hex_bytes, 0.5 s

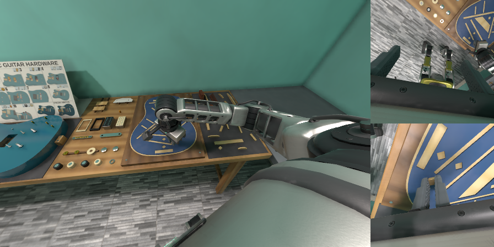R -55 435 311, 0 99 15, -77 -9 64, 11. L -351 -5 197, 0 100 0, 86 0 51, 110. Base. Head -31 46. Camera 492, 0 72 69, 100 0 0

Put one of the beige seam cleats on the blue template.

9719268A17D27E37C4FFF800800800800800800000800800800800800
